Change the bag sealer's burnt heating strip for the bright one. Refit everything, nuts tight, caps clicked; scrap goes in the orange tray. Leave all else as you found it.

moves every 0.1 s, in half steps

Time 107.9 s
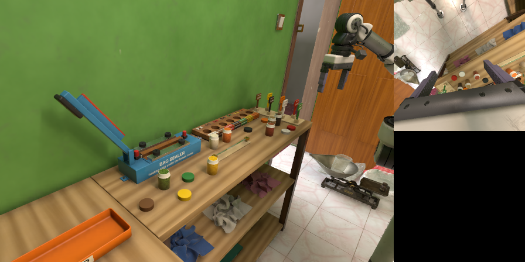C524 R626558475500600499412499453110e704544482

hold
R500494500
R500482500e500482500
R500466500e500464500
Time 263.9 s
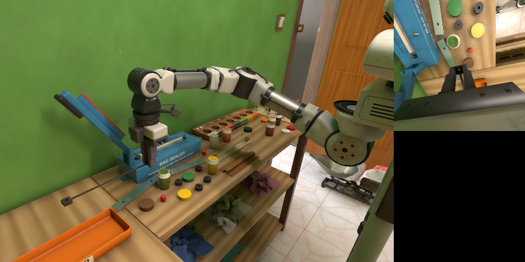C524 R464595392500600500574500432017e534548447

R448500405
R448498405
R448500405
R448504405e463510387
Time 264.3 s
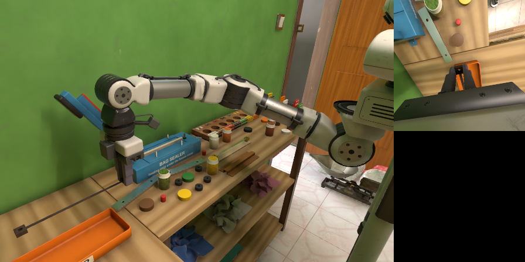C524 R453596371501600500574499432017e523551425

R452514412e473514393
R470548446e484526442
R488582484e491538496
R497578502
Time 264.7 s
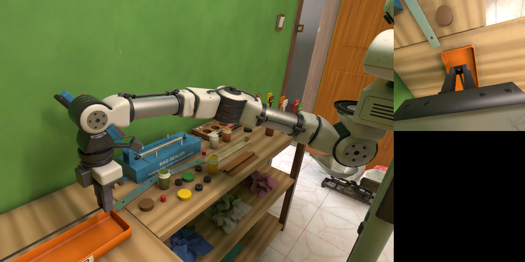C524 R446606358500600500574500432017e518556411

R499554503
R500526500
R501508502
hold
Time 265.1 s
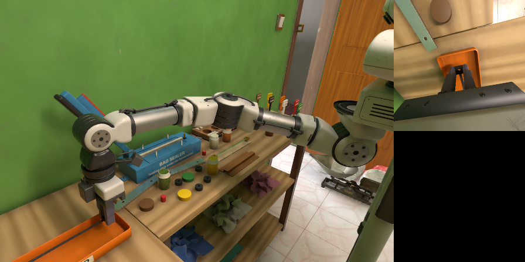C524 R446613359500600500574500432017e518560413

hold
hold
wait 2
R501516502
R504532502
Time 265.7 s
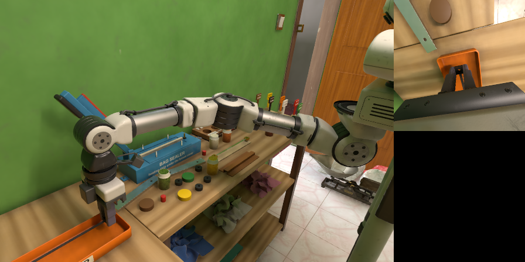C524 R446615359500600500574500432017e518560413

R504538502
R501532502
R501528502e502506508
R500522500
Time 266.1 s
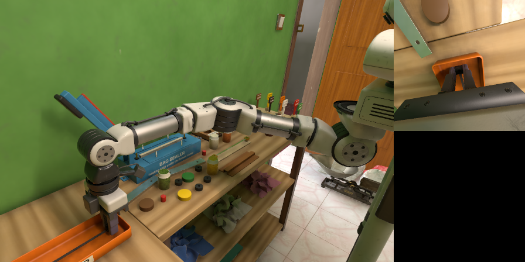C524 R447622359500600500574500432017e518564415

R500510500
hold
hold
R500500500501500502510
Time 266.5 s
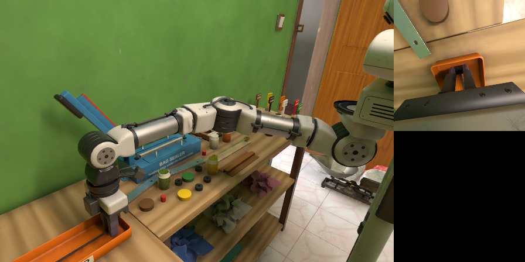C524 R447623359500600500573500432017e518564415

hold
R500500500500500500500
hold
hold
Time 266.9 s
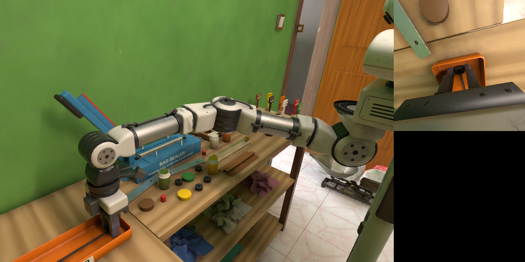C524 R447623359500600500573500432027e518564415

hold
R500490500
R500470500
R501450502
R501438502
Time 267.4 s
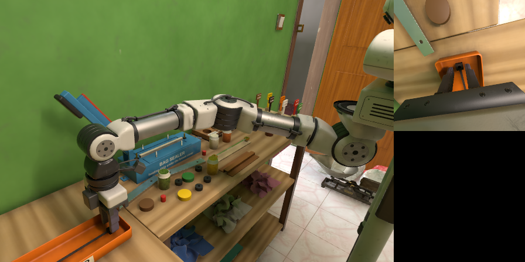C524 R447617359500600500574500432027e518561415

R509426511
R524418528e516452530
R540426548e527450561
R556452567e534466587
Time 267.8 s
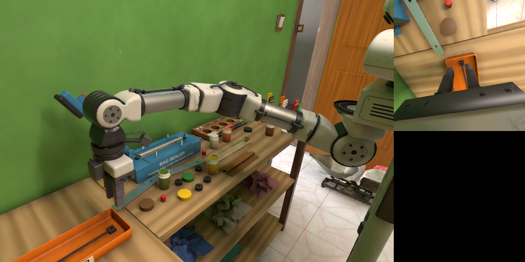C524 R452600365499600500574500432027e522552422

R566478579e543478603
R569494584e551482605
R571500583e555490600
R571502583e558494593
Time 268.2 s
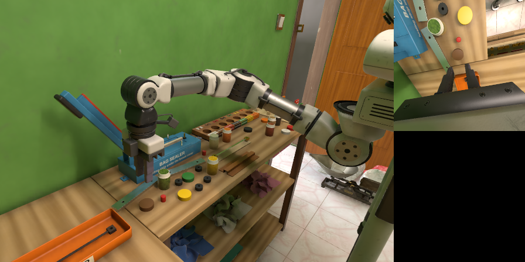C524 R467597383499600500574501432027e532548444

R571502583e564496587
R572502585e571498583
R572502585e575500579
R569502584e578502572
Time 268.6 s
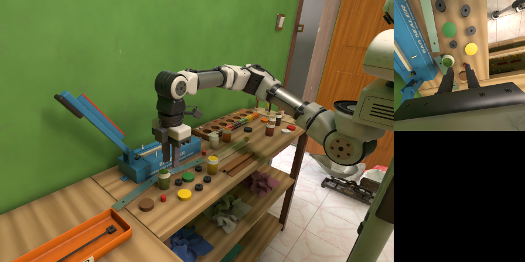C524 R482597401499600500574501432027e548547463

R571502583498500497500e582506567
R572502585e585508561
R570500586e589510556
R571500583e592508548
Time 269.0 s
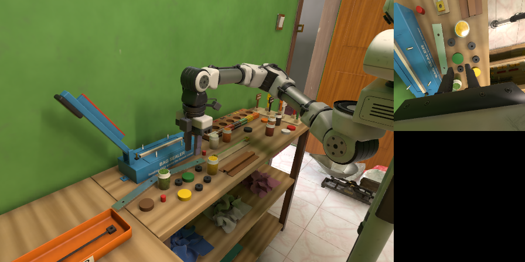C524 R498597419499600499574500432027e567549477

R571500583e596510543
R571502583e599514536
R571502583e602514530
R571500583
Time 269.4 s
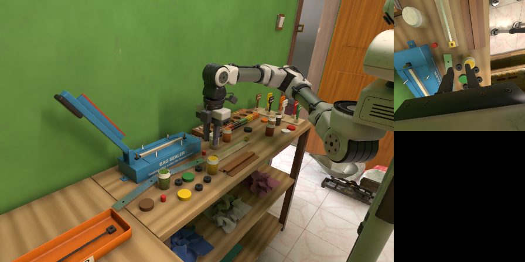C524 R513598438499600499574500432027e589552485

R569498584
R569500584501502497500
R571500583e601498498
R571500583e607480487
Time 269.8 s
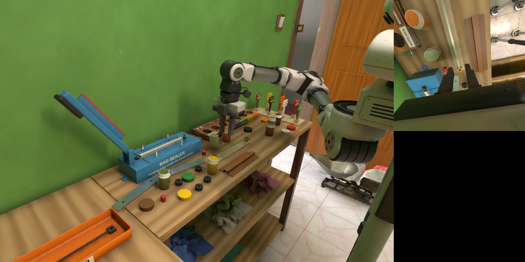C524 R529598456499600499573500432027e612555487

R571500583e598494485
R571502583e587514485
R569506584e584502477
R568514583e579490472
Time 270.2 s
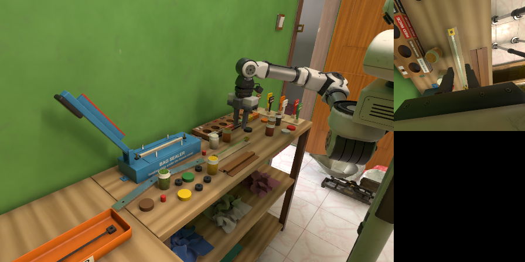C524 R544598474499600499573500432027e633555483

R561534571e566506477
R547562556e548534487
R531570535e532542495
R514558515e513530499
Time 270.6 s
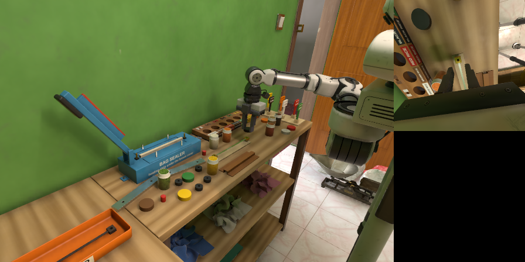C524 R555609487499600499573500432027e644561480

R505536504
R500516500
hold
hold
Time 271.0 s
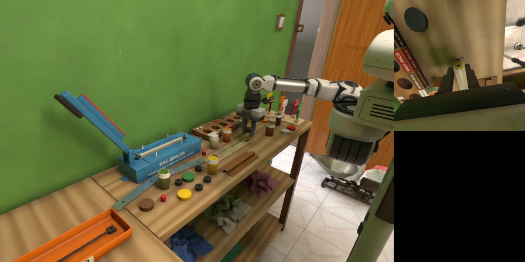C524 R555614487499600500573500432027e645563480

hold
hold
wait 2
R499512503499500498500
R500524504
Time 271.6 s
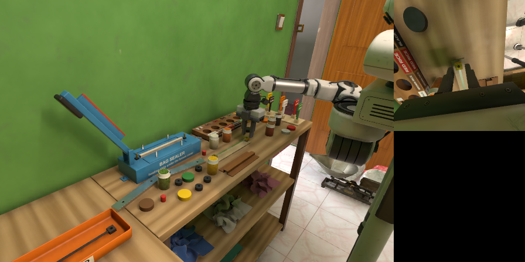C524 R555616488500600499573500432027e644563480

R499526503
R500522500
R500514500
hold
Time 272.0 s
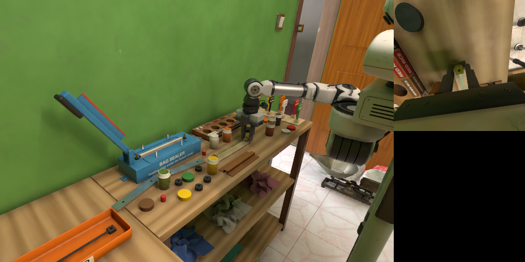C524 R555620488500600499573500432027e644566481

hold
R500498500500500500482
hold
hold
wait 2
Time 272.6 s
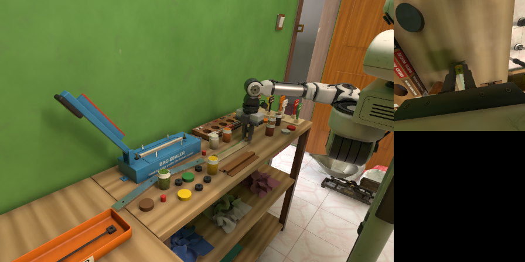C524 R555619488500600499573500432018e644566481

hold
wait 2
R500478500
R497452499
R486428497e488458500
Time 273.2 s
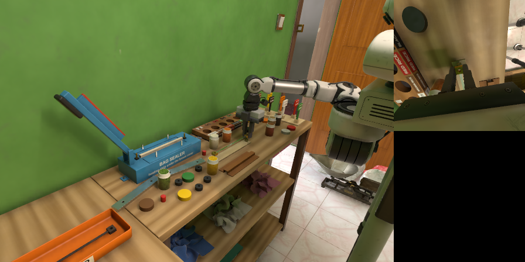C524 R555614488500600500573500432017e644564481

R472416491e470450504
R445426482e443454513
R424448474e425464519
R410472470501500502500e412474520
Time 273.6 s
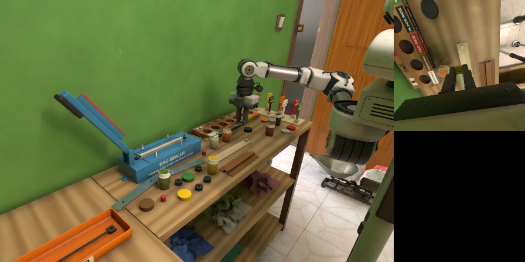C524 R544599484500600499573499432017e632554483

R402490468e406486519
R399498467e402490515
R402500468e400490509
R402500468e403490502
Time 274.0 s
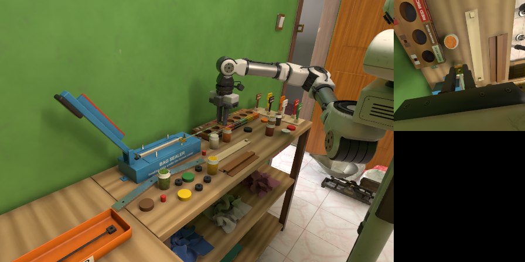C524 R522598477500600500573499432017e611551486

R401500466e400494497
R401500466e402498491
R402500468e402496484
R404506469501498502500
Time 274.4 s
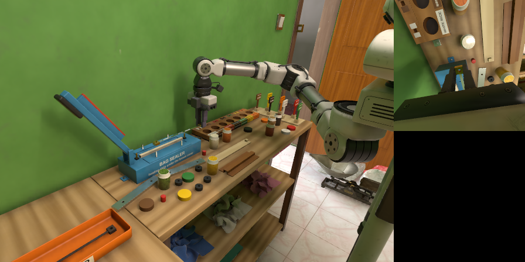C524 R501598470500600499573499432017e589549484

R414512473
R442522481
R471526490
R489518497
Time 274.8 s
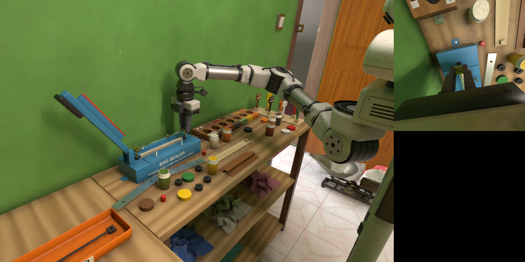C524 R487602466500600500573500432017e575552481

hold
hold
hold
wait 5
R500502500
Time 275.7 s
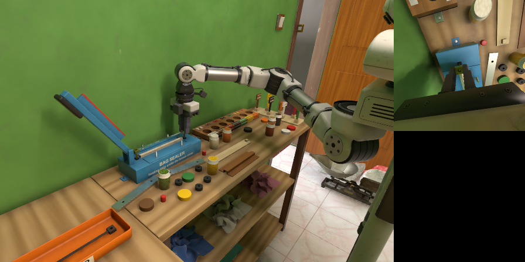C524 R487603466500600500574500432017e575553481

R501504497
R501510497
R500516500e501504502
R500520500e501504502
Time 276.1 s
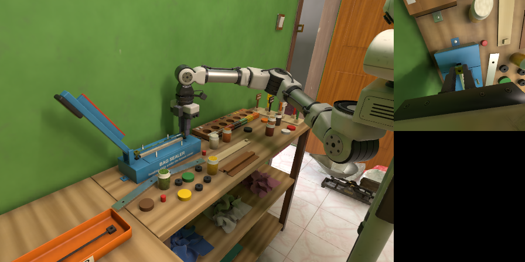C524 R487606465500600500574500432017e575554482

R500520500e501506502
R500518500e501506502
R500514500
hold
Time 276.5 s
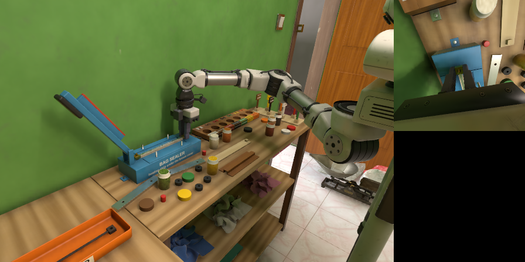C524 R487609465500600500574500432017e575555482

R500504500
hold
hold
R500504500500500500510
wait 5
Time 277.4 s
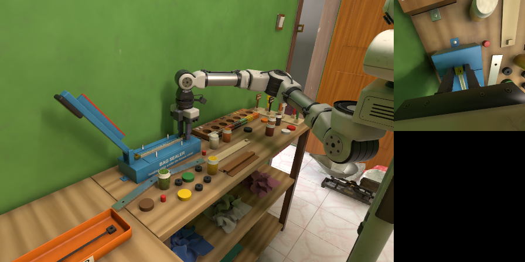C524 R487609465500600500574500432027e575555482

R500488500
R499468498
R496458477498500501500
R490464441496500505500
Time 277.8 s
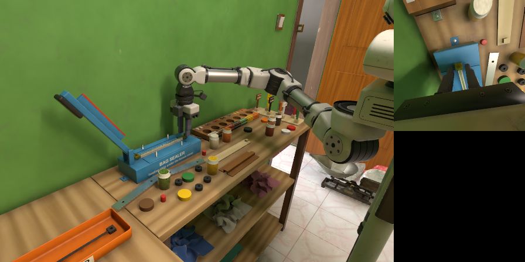C524 R487604463499600499574500432027e575553481

R485478409494500506500e478486487
R483492394494500506500e472486484
R483498389494500506500e464494482
R483500386491500505500e461500481
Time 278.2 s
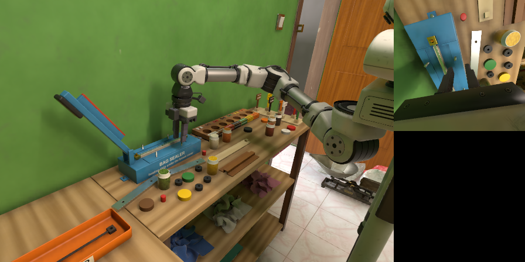C524 R483601442495600495573501432027e569551478

R483500386491500505500e456500477
R482500387494500506500e455502476
R482500387494500506500e455496471
R483500389492500507500e453496468
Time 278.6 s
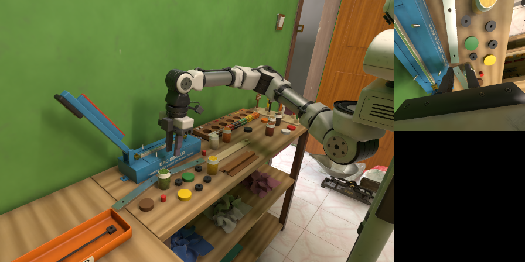C524 R479601417491599491573500432027e559550472

R484504388492500507500e452500466
R483510389492500507500e449504461
R486530406494498506500e454514467
R490562433496498505500e465530481
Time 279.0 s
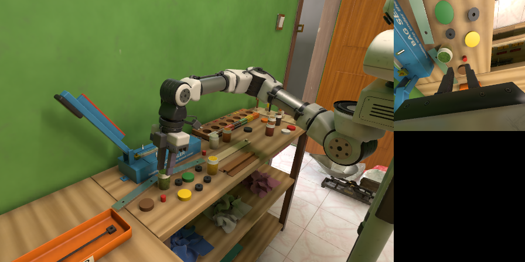C524 R476604394487598486574500432027e548551464

R495576464e476536491
R497562488498500501500e491528501
R499538498e498518504
R501516502e499510503
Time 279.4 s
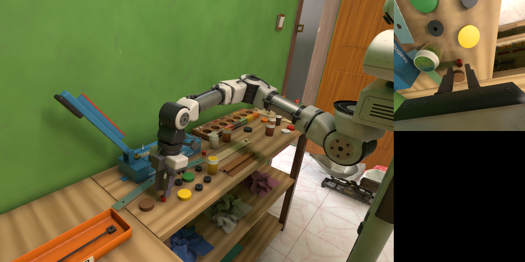C524 R475616389486598485574500432027e545557464

R500504500e501502502
hold
hold
R500500500
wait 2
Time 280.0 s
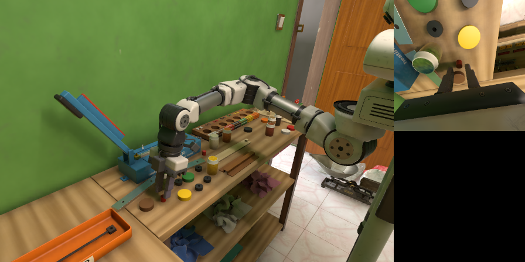C524 R475617389486598485574500432027e545557464

R500510500
R500520500
R500524500
R503522501
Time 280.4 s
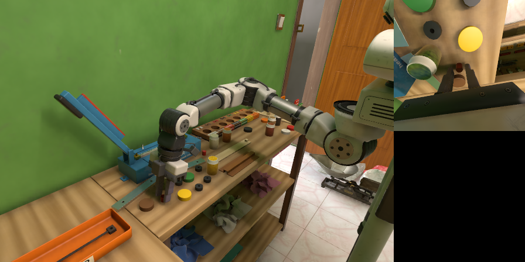C524 R475621389486598485574500432027e544559464

R503514501
R500504500
hold
R500500500500500500480
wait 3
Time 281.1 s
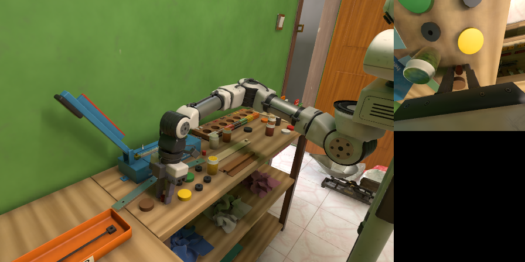C524 R475623389486598485574500432027e544560464

hold
hold
hold
hold
R500478500
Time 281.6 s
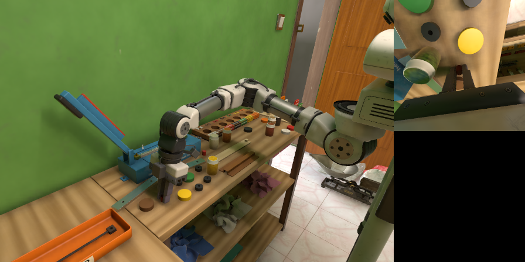C524 R475623389486598485574500432015e544560464

R498452501e505472497
R498424501e506462494
R499408498e508456493
R501400497e508454490
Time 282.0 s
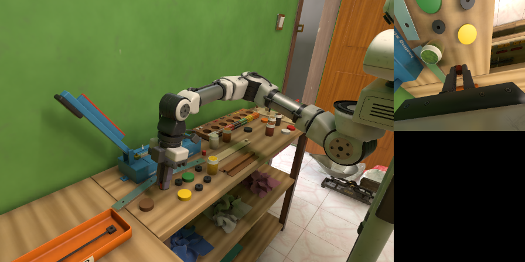C524 R475608389486598485574500432015e546553463

R498400501e507456489
R489414516e507466491
R474434534e506478494
R457464556e502496499
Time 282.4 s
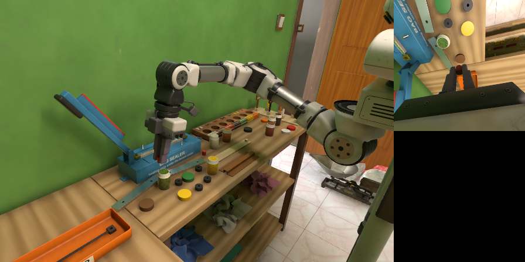C524 R472589393486598485574500433015e547545461

R444488573e496510500
R437500582e494516501
R437502582e488514496
R437502582e485512490
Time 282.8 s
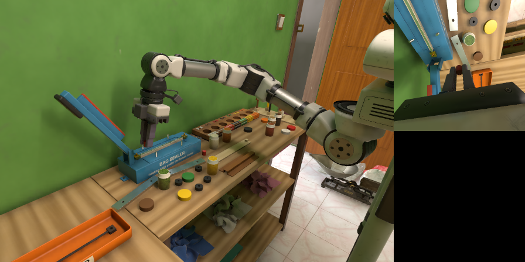C524 R460587410486598484574499433015e545548461

R440504578e480514486
R453526561e483522491
R468552540e488528500
R484556519
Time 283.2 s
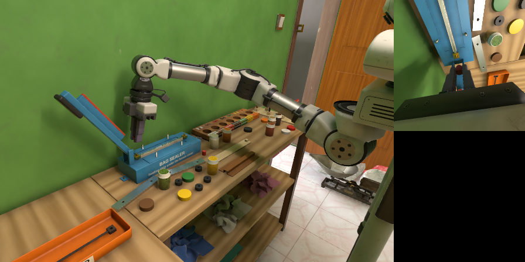C524 R449593423486598484574500433015e542553459

R496546505
R500538500
R500530500
R500516500
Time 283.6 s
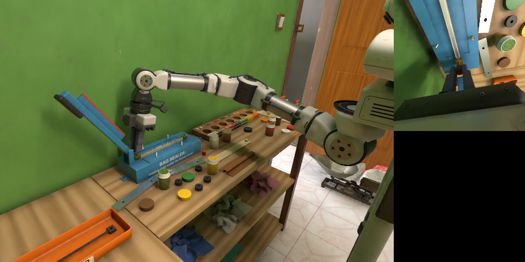C524 R448602424486598484574500433015e542557460

R500504500
hold
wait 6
R503508501
R503514501
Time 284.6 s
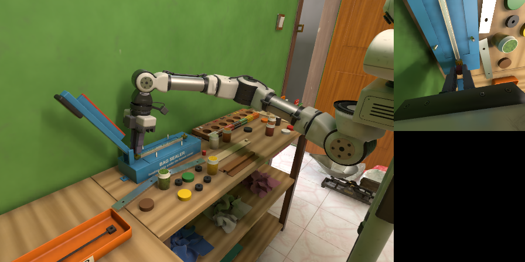C524 R449603424485598485574500433015e542558461

R501516502
R500514500
R500510500
hold
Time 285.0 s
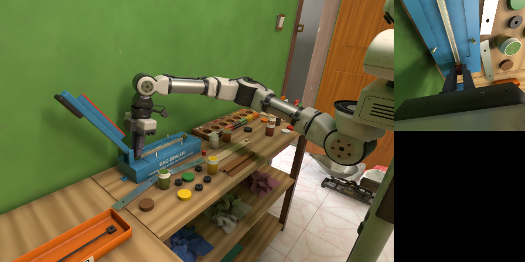C524 R449605424485598485574500432015e542559461

hold
R500512500
R500518500e497502499
R500524500e501504502
R500530500e498508501
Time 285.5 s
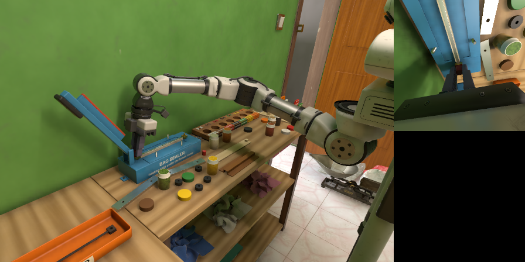C524 R449605424484598484574501432015e542559462

R500532500
hold
hold
R500522500
R500512500
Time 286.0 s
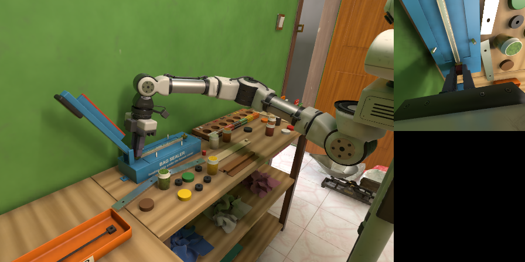C524 R449605424485598484574501432015e542559462

R500504500
R500498500
R500496500
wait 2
R500496500500500500513
hold
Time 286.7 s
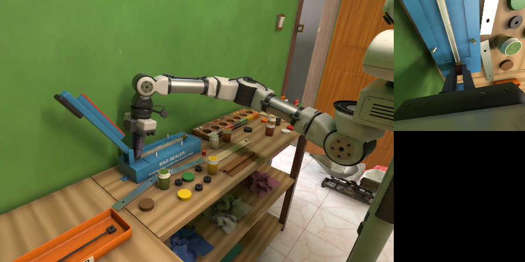C524 R449605424486598484574500433015e542559461

hold
hold
hold
hold
R500492500
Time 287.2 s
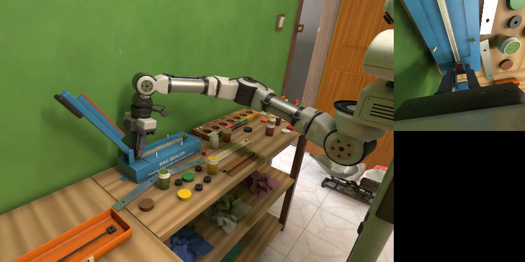C524 R449605424485598484574500433028e542559461

R500472500
R509454504500510500500
R522446513502524499500e521460508
R545456529502536496500e540458525
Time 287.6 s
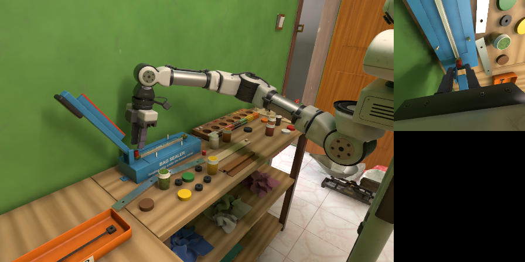C524 R451596425485598486568500426028e544554462

R571478544503542493500e560466541
R586496554505544492500e575474551
R591502555505544492500e580476548
R593500554504544491500e581476542
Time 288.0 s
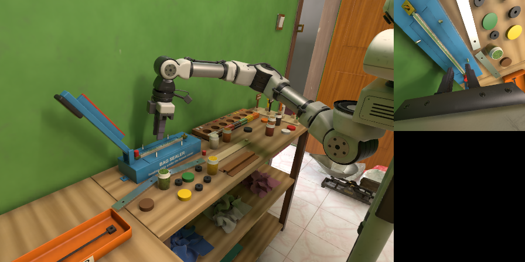C524 R468593436486599494541500409028e559547471

R594502556501544490500e576494541
R594502556501544490500e573510540
R593502554501544490500e576504534
R593500554501544490500e581492526
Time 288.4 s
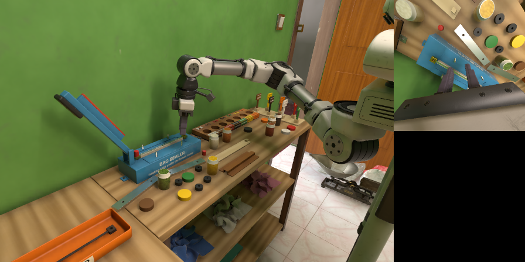C524 R488594447492600499508500400028e576546480

R595500553501544490500e585488521
R581520545499538491500e573498517
R557554533499526494500e551514516
R533580520499514494500e528530516
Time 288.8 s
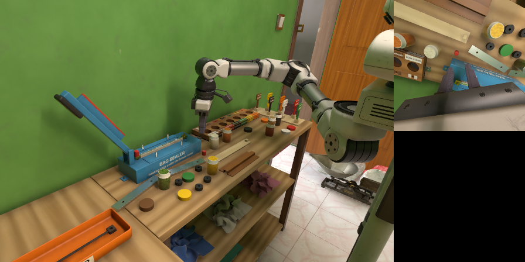C524 R505599457498600500481500402028e592546484

R514592508e508538514
R503584501e500538512
R502560499500500500500e497526507
R500534500
